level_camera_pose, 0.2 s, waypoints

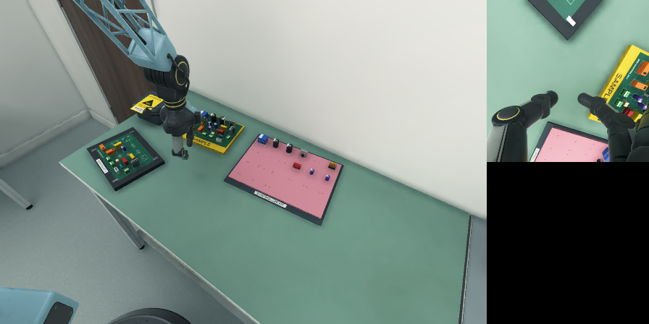R -182 579 570, 0 100 4, 14 -4 99, 32, tips 0 -28 176, 30 124 157, 0 27 178, -30 124 157. Camera 674, 1 75 66, 100 -1 0
R455645393500600504514496599032t500500500i500500500m500500500r500500500

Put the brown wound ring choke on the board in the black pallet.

R470645392500600505499495600032i500499500
